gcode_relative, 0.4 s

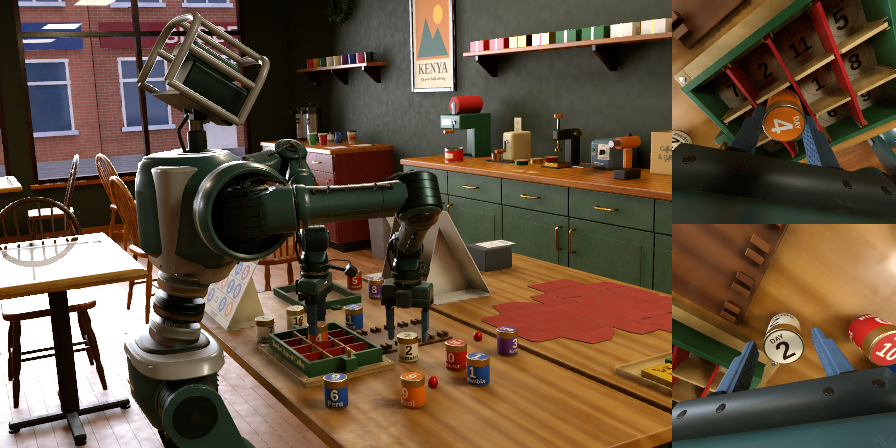R 461 -81 60, -1 2 -100, 72 -69 -2, 66. L 297 58 73, -2 0 -100, -69 -72 1, 46. Base. Camera -385 -1510 621, 42 89 -18, 90 -44 -4

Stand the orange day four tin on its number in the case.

T1 G91 G1 X0.0 Y-0.2 Z-1.1
T2 G91 G1 X0.4 Y-0.2 Z-11.2 A0.0 B0.0 C0.0 S41.9
